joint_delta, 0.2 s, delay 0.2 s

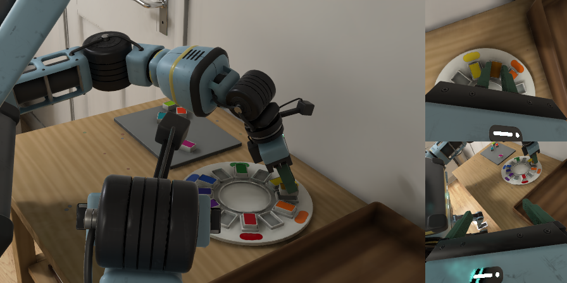R joints 105 56 -16 122 -57 90 -4, 388 -204 1088, 14 79 -60, 98 -19 -2, 110. L joints 136 23 -96 71 -97 69 38, 722 125 872, 44 -10 -89, -22 -98 0, 23. Torso joints 262. Base. Camera 304 -690 1474, 26 83 -50, 96 -26 6

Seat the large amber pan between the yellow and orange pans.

L489505496508490489507495 B500500500
